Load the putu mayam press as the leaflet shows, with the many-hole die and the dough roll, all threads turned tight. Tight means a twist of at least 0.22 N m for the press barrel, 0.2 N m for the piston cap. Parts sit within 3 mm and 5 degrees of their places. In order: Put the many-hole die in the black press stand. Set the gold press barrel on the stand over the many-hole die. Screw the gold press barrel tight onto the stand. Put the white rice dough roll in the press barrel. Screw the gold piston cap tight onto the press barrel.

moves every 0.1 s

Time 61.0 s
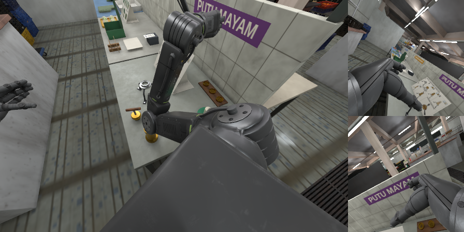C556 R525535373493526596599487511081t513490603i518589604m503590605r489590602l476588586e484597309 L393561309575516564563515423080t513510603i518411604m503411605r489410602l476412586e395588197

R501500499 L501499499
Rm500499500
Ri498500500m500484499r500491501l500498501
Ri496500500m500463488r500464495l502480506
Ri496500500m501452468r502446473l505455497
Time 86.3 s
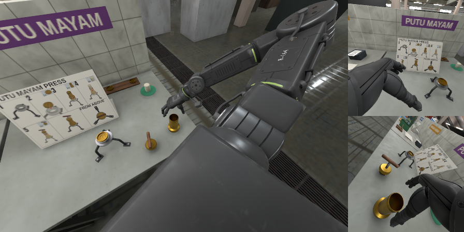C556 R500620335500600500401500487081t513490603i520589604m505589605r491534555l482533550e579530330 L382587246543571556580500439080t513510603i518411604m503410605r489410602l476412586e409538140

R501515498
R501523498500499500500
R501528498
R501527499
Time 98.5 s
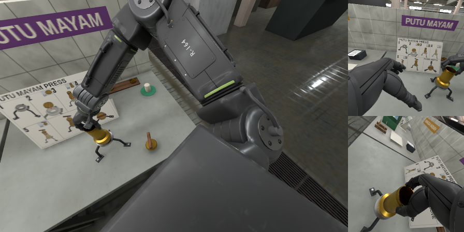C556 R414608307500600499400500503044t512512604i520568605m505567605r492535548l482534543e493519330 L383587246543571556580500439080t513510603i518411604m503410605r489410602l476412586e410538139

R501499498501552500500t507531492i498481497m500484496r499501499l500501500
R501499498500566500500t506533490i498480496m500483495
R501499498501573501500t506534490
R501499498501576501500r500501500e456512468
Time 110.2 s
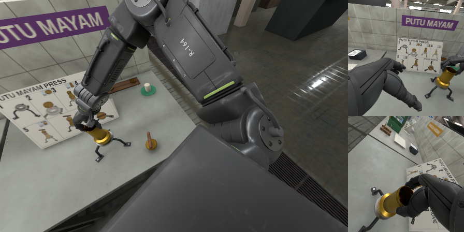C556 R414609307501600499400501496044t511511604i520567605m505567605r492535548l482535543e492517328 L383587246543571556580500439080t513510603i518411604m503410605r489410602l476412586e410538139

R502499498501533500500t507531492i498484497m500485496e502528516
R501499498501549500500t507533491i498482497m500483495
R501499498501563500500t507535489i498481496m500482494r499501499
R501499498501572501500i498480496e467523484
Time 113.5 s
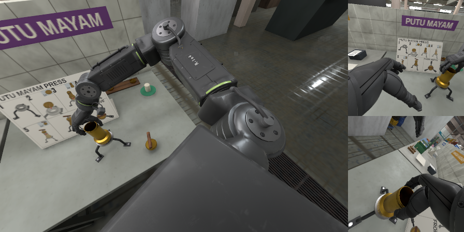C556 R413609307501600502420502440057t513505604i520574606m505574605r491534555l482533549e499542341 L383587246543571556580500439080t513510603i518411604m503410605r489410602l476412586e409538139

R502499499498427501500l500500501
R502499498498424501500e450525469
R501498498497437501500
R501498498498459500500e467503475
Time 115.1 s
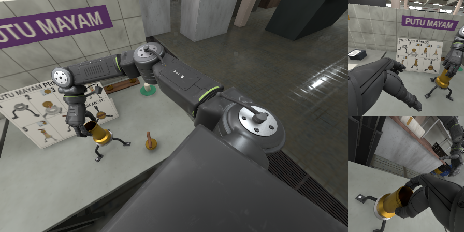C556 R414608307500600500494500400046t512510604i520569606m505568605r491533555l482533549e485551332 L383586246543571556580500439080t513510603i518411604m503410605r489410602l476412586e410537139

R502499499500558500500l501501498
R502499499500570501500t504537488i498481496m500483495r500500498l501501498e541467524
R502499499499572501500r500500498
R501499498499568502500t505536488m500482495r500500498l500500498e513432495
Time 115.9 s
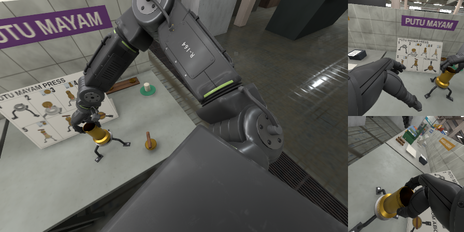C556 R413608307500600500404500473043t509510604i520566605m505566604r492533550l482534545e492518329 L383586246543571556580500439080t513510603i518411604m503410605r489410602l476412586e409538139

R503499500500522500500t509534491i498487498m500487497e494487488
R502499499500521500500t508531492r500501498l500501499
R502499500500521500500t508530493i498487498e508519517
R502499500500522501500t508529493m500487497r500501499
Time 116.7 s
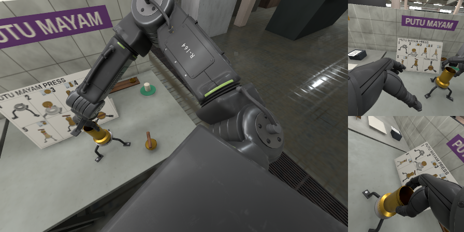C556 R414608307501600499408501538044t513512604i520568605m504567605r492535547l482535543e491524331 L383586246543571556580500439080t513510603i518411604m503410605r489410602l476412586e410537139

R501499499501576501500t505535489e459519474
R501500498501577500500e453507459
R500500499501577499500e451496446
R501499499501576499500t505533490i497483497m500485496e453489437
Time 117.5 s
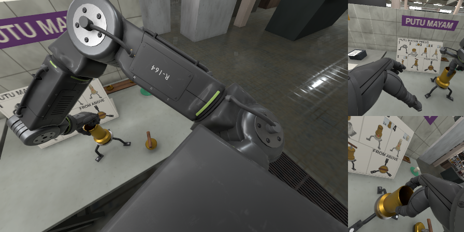C556 R414608308500600500515500599044t513512604i520568606m504567605r492536547l482535543e470524309 L383586246543571556580500439080t513510603i518411604m503410605r489410602l476412586e410538140

hold
hold
R501499500500498500500t504528493i499485498m501487497
R501499500500493500500t502513498i499493499m500494499e502502505
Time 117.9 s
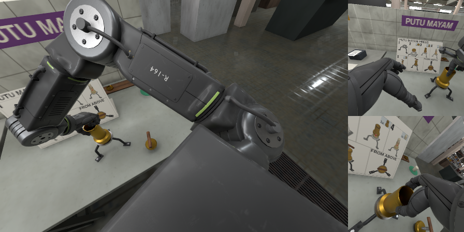C556 R414608308500600500517500599044t513512604i520568606m504567605r492536547l482535543e470524308 L383586246543571556580500439080t513510603i518411604m503410605r489410602l476412586e410538140

R501499500500474499500t500499500i500501500m500499500e512503521
R501499500500453499500m500501500
R501500500500435500500t499499500i500502500m500502500
R501500499499427500500t500499500i500502500m500502500e542505552
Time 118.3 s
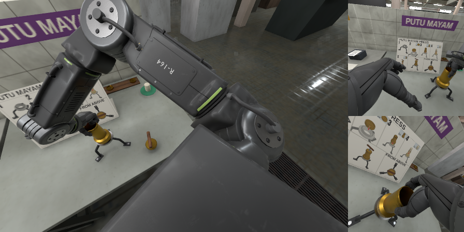C556 R414608308500600500479500598048t514508605i520570606m504569605r492536547l482535543e475524316 L383586246543571556580500439080t513510603i518411604m503410605r489410602l476412586e410538140

R503499498500424500500t499497500i500504500m500504500e550522561
R503498499500423501500t499493500i500506500m501506500r500500503l501498502
R502498501500423502500t499495500i500503500m501506500r500499503l500498505
R502499501500424501500t500498500i500500499m501503500r500498506l500499504
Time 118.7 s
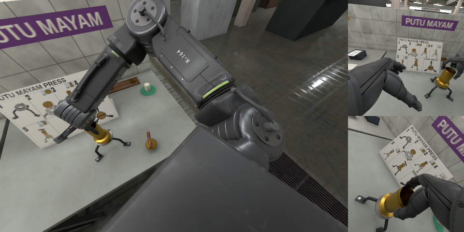C556 R414609307501600499415501552059t512503605i520575606m504575605r492535549l482533545e489529332 L383586246543571556580500439080t513510603i518411604m503410605r489410602l476412586e410538139

R502499500500431501500t500501500i500499500m501500500r500499503l500500502e528496516
R501498501499440502500i500499500m501498500l501500501
R500497502499448503500r500500502l500500501
R498497502499450503500t500501500
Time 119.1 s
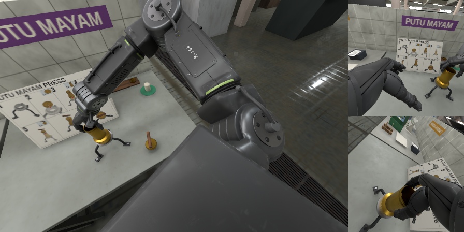C556 R414609307502600500401502486057t512504605i520574605m505574605r492534552l482533547e497527337 L383586246543571556580500439080t513510603i518411604m503410605r489410602l476412586e410538140

R498497502499449502500l500500501e509548517
R500498502499446502500r500500502l500500501
R501498501498439501500l501500501
R502499500498432501500l500500501e477552492
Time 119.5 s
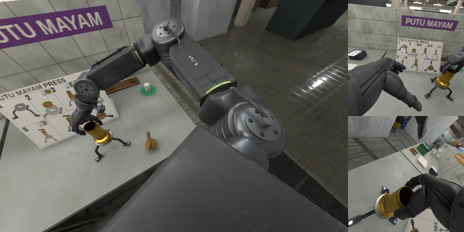C556 R413608307501600502423502436057t513505605i520574605m506574605r492534555l482533549e498543341 L383586246543571556580500439080t513510603i518411604m503410605r489410602l476412586e410538139

R502499499498426501500
R502499498497426501500l500500501e449521467
R501498497497443501500
R501498498498465501500
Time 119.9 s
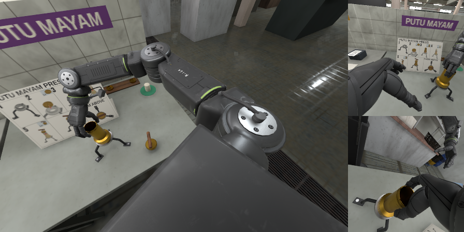C556 R414609307500600500487500401057t513505605i520574605m506574605r492534555l482533550e487553334 L383587246543571556580500439080t513510603i518411604m503410605r489410602l476412586e410538139

hold
hold
hold
hold
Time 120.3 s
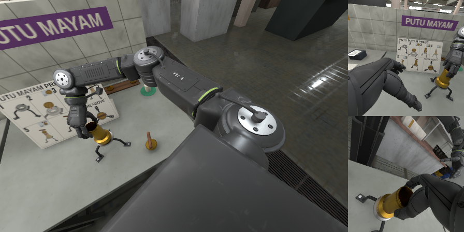C556 R414609307500600499501499400057t513505605i520574605m506574605r492534555l482533550e483554331 L383587246543571556580500439080t513510603i518411604m503410605r489410602l476412586e410538140

R501500499501501500500t500502500i500499500m500498500
R501500499501502500500t500508500i500493500m500492500
R502499500501504500500t500503500i500496500m500495500e500495501
R502499500500509500500t500509500i500496500m500496500r500500499l501500499
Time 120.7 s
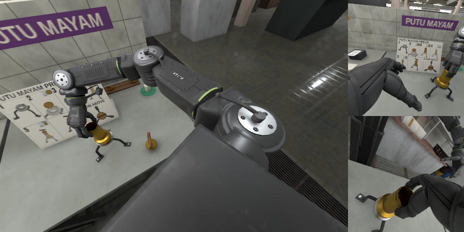C556 R414610307500600500499500400049t512508605i520569606m506569605r492534555l482533550e484553332 L383588246543571556580500439080t513510603i518411604m503410605r489410602l476412586e410538140

R502499500500527500500t501521497i500493499m500493498r500500498l501500498
R502500500500547500500t503534492i499486498m499487496e533486524 Le499503501
R502499500500564500500t504534491i499485498m499486496r500500498l500500498
R503499499499572501500t505537488i498481496m499482495r500500498l500500498e536459520
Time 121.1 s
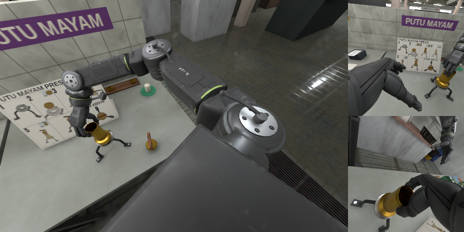C556 R414610307501600502461502408044t511511604i520568605m505567605r492534553l482533548e491550337 L383588246543571556579500439080t513510603i518411604m503410605r489410602l476412586e410538139

R502499498499570501500i498480496r500500498
R502499497498565502500r500500498l500500498
R502499497498556502500t506536488r500500498
R502499499498542502500
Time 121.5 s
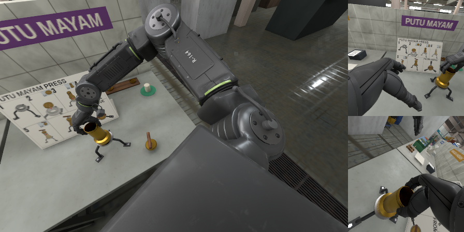C556 R413610307501600501410501456043t509510604i520566605m505565604r492534551l482533546e495530336 L383587246543571556579500439080t513510603i518411604m503410605r489410602l476412586e409538139

R503498500499531501500t508535490i498485497m500486496r500500498l500501498e474440453
R504499500499522500500t510533492i498487498m500487497r500500498
R503499499500519499500t509531493m500488497
R503499499500518500500t508530493i499487498m500488497r500501498l500501499e508515515
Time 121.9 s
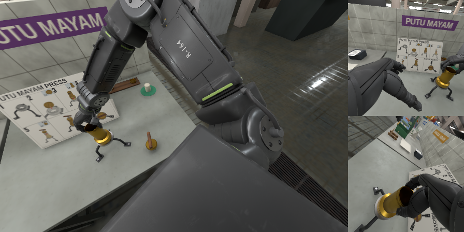C556 R414610308501600500401501484043t510511604i519567605m505566605r492534549l482534544e490515326 L383588246543571556580500439080t513510603i518411604m503410605r489410602l476412586e410538140

R502499499500518501500t508529494l500501499
R502499499500518501500t508528494e510525520
R501499498500519501500t508530492i498483497m500485496r499501499e507524516
R501499498500531500500e501526512
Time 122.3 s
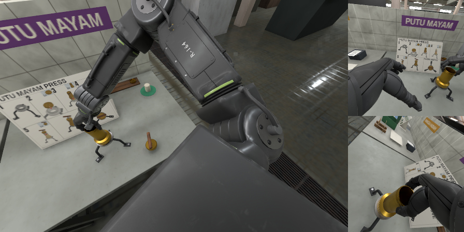C556 R414610307500600500400500503044t511511604i520568605m505567605r492535547l482535543e493522332 L383587246543571556580500439080t513510603i518411604m503410605r489410602l476412586e410538139

R501499498500548500500t507533491i498482497m500484496
R501499498500563500500t507536489i499481496m500483495r500501500
R501499498501572501500i499480496
R501499498501575501500e457513470
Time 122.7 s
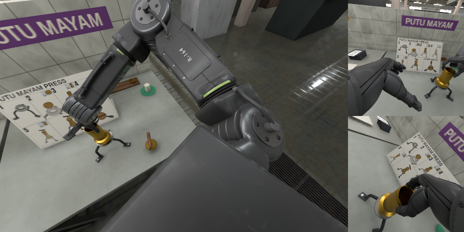C556 R414610307501600499417502556043t513511605i519568605m504566605r491536547l482535543e488528331 L383587246543571556580500439080t513510603i518411604m503410605r489410602l476412586e409538139

R501499497502576500500t505536489i499481496e452499455
R501499498502577500500t505535489e451494446
R501499498502577499500t505534490i499482497m501485496e453489437
R500499498502561500500t505533491e464491446
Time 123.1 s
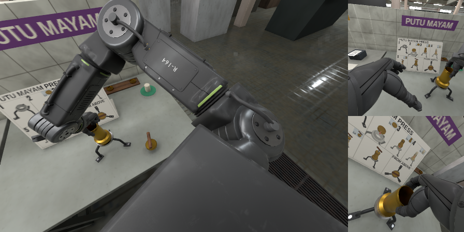C556 R414610308500600499483501599043t512511604i520567605m505566605r492536547l482535543e475527318 L383588246543571556580500439080t513510603i518411604m503410605r489410602l476412586e409538140

R500498498501539500500i498483497m500486496
Rt506531491
Rt508530492
Ri498484497
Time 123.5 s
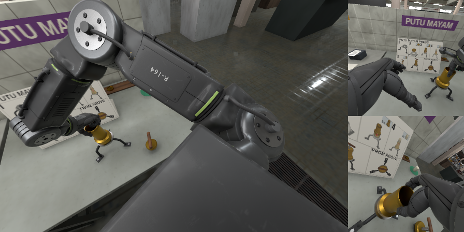C556 R414610307500600499516501599043t510512604i520568605m505567605r492536547l482535543e470526309 L383588246543571556580500439080t513510603i518411604m503410605r489410602l476412586e410538140

hold
hold
R501499499500507500500e495499490
R501499499500515500500t509530492e491498481
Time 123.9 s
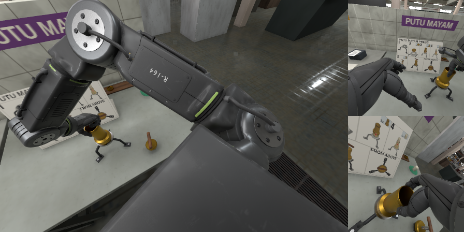C556 R414610307500600499519501598043t510512604i520568605m505567605r492536547l482535543e469526308 L383588246543571556580500439080t513510603i518411604m503410605r489410602l476412586e409538139

R501498499500517501500
R500498499501513501500
hold
Rt511530492
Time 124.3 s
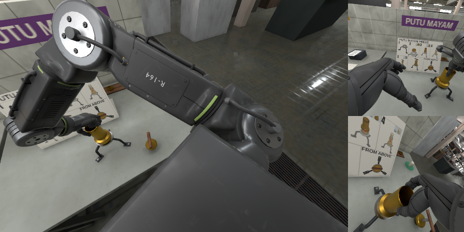C556 R414610307500600500531500595043t509512604i520568605m505568605r492536547l482535543e468525304 L383587246543571556580500439080t513510603i518411604m503410605r489410602l476412586e410538140

hold
R501499500500501500500
Rt511527494i498485498m500486497
Rt505513499i499493500m500494499
R501499500500499500500t499500500i500501500m499500500
R501498500500498500500t500499500m500501500
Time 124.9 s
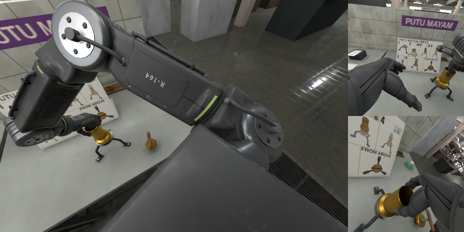C556 R414610307500600500531500595045t509511604i520569606m505568605r492536547l482535543e467525304 L383587246543571556580500439080t513510603i518411604m503410605r489410602l476412586e410538140

R501498500500497500500t500498500i500502500m500501500
R502487501500497501500t501498500i500502500m500502500
R504472503501498503500t501496500i500503500m500503500
R510466518502500506500t502491500i500508500m500509500r500500501l501498502
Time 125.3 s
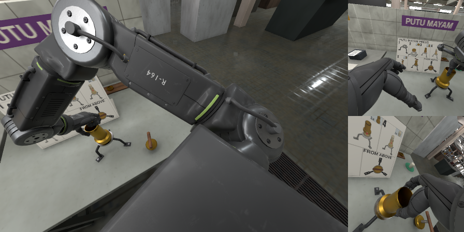C556 R414607308499600500528500596051t509508604i520571606m505571605r492536547l482535543e469523305 L383587246543571556580500439080t513510603i518411604m503410605r489410602l476412586e410538140

R518471536503501510500t503491500i500508500r500498505l500499502e530478531
R525484555504502512500t503494500i500505500m500505500r500499504l500498505e536484541
R529497565505502514500t502498500i499501500l500499504e539492546
R531507569505502514500m500499500r500498503e539499545
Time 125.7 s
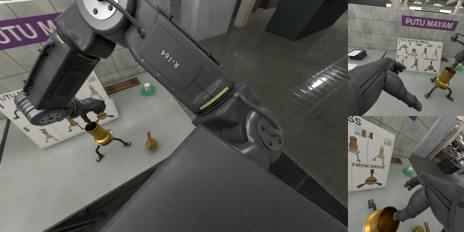C556 R419600322488599504530500596066t512500604i520578606m505578606r492535551l482533547e479516316 L383587246543571556579500439080t513510603i518411604m503410605r489410602l476412586e410538140

R531513568505502515500r500498503e541507546
R531517567506502515500t500501500i500499500r500499503l501500501e543515546
R531520567506502515500l501500501e544522545
R531522567506502515500l500500502e548532546
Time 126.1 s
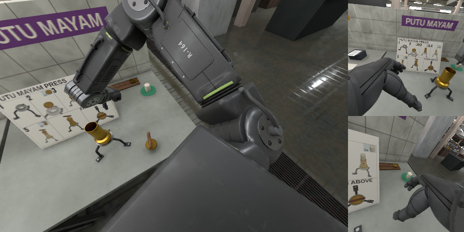C556 R427605343472596510531499595064t512501604i520578606m505578606r492533554l482533549e492519330 L383587246543571556580500439080t513510603i518411604m503410605r489410602l476412586e410538140

R531524568505502515500r500501501e553542546
R530526567505502515500l500500501e559552544
R530526567506502516500e561558538
R530527567506502516500e559558529
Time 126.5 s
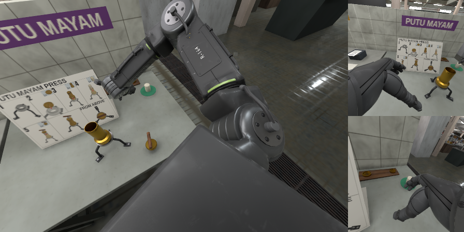C556 R435612363458589515533500594064t512501604i520577606m505578606r492534555l482533550e509533343 L383587246543571556580500439080t513510603i518411604m503410605r489410602l476412586e409538139

R531527568507502516500e558559521
R531528568506502516500e553558513 Le499502501
R531529568506502516500e547558507
R530529566506502515500e540554501
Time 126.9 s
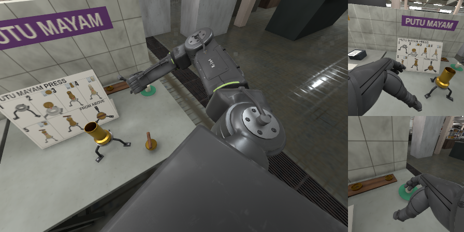C556 R443620384444580520535500594064t512501604i520577606m505578606r492534555l482533550e525550349 L383587246543571556580500439080t513510603i518411604m503410605r489410602l476412586e409538139

R529528563506502515500e532551497
R527527558506502514500e524546494
R524526553506502512500e515543492
R520523545505502511500e507538492
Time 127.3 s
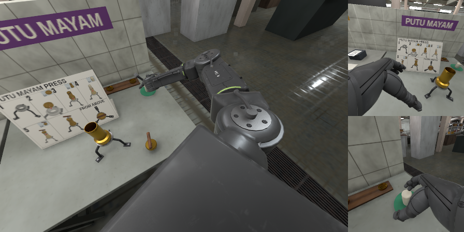C556 R450629403434570526536500593064t512501604i520577606m505578606r492534555l482533550e534565348 L383587246543571556580500439080t513510603i518411604m503410605r489410602l476412586e409538139

R517521538504502509500e502534491
R512516527503501507500
hold
hold
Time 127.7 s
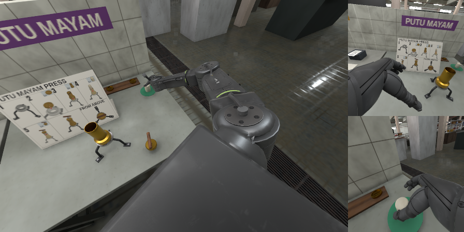C556 R454634413429564529537500593064t512501604i520577606m505578606r492534555l482533550e535573345 L383588246543571556580500439080t513510603i518411604m503410605r489410602l476412586e409538139

hold
R501500500
hold
hold
R498507501
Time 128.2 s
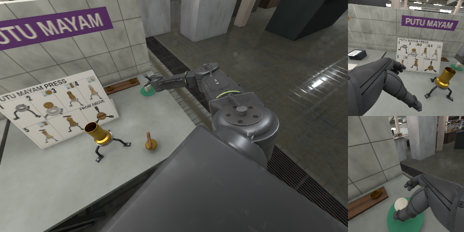C556 R454635413428563529538500593064t512501604i520577606m505578606r492534555l482533550e535574345 L383588246543571556580500439080t513510603i518411604m503410605r489410602l476412586e409538139

R495517502500501501500e487518494
R492524503e481525491
R491526502e480528489
R494520502e484521490
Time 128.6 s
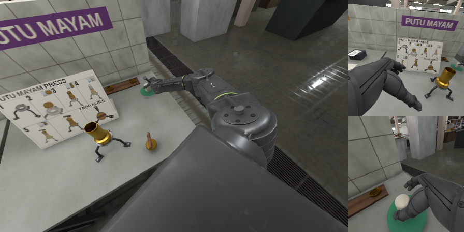C556 R452640414428563529538500593064t512501604i520577606m505578606r492534555l482533550e530580343 L383587246543571556580500439080t513510603i518411604m503410605r489410602l476412586e409538139

hold
R500505500
hold
hold
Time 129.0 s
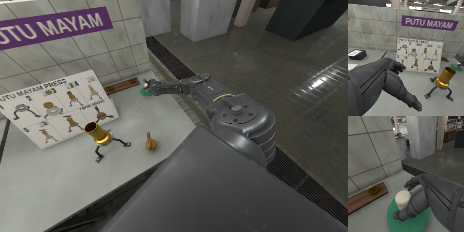C556 R451644415428563530538500592064t512501604i520577606m505578606r492534555l482533550e528583342 L383587246543571556580500439080t513510603i518411604m503410605r489410602l476412586e409538139

hold
Rt500504500i500497500m500496500
Rt500510500i500492500m500491500
Rt500512500i500489500m500488500
Rt500512500i500490500m500488500
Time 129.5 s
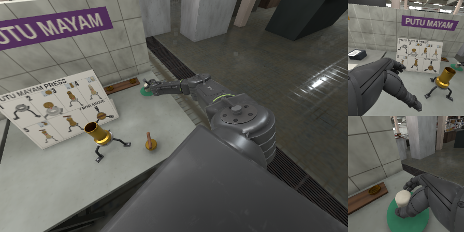C556 R451644415428563530538500592045t512510605i520569606m505568606r492534555l482533550e528583342 L383588246543571556580500439080t513510603i518411604m503410605r489410602l476412586e409538139

Rt500509500i500490500m500495500
Rt500503500i500495500m500494500
Rt500499500i500499500m500498500
Rt501504499i500499499m500496498r500500499l500500499
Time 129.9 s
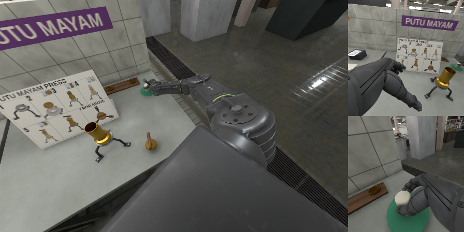C556 R451644415428563530538500592038t512513605i520564606m505564606r492534555l482533550e528583342 L383588246543571556580500439080t513510603i518411604m503410605r489410602l476412586e409538139

Rt501510498i500497499m500495498r500500497l500500498
Rt501512498i500495499m500495498l501500498
R501497497t501512498i499494499m500493499l501500498
R499489492500498500500i499493499r500500498l501501498e509498501
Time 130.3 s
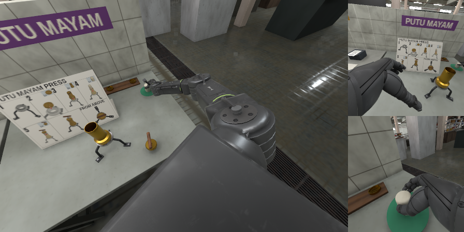C556 R451644415428563530538500592034t513516604i520562605m505562605r492534553l483533548e528583342 L383588246543571556580500439080t513510603i518411604m503410605r489410602l476412586e409538139

R496480484500496500500r500500498e517497502
R491471471500492500500t500511498m500493498r500500498l500500498e525497502
R487464460500490500500
R483461450500487501500t501512498r500500498l500500498
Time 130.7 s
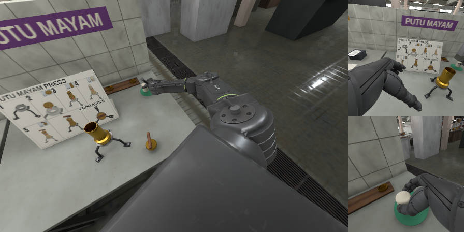C556 R448635406426563524532500595031t512517604i519560605m505561605r492534551l482533546e535582342 L383587246543571556579500439080t513510603i518411604m503410605r489410602l476412586e409538139

R481459444500486501500
R479459440500485501500
R479459439500484500500t501510498i500495499r500501498l500501498
R479460438500484500500e510483505
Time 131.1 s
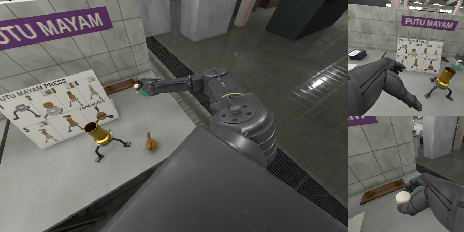C556 R442623388423563513517500599030t512518604i520560605m505561605r492534548l482534544e542578343 L383587246543571556579500439080t513510603i518411604m503410605r489410602l476412586e409538139

R479461438500484500500
R479461437500484501500
R479462437500484501500r499501499l500501500
R478462437500484501500
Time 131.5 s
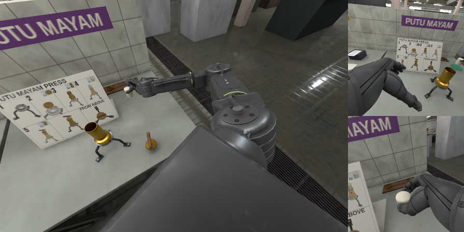C556 R435612369422562501501500600029t512518604i520560605m506560605r492535547l482535543e544574345 L383587246543571556580500439080t513510603i518411604m503410605r489410602l476412586e409538140

R478463436499484500500e489491504
R478463436499484500500e485492504
R478464435500484500500e482490505
R478465435500485500500
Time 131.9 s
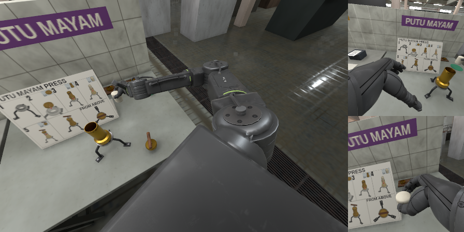C556 R428601349423563488485500599029t512519604i520560605m506560605r491536547l482535543e540571346 L383587246543571556580500439080t513510603i518411604m503410605r489410602l476412586e409538140

R477466435500485501500
R477468435500485500500
R478471436500485501500e466495501
R479474439500485500500
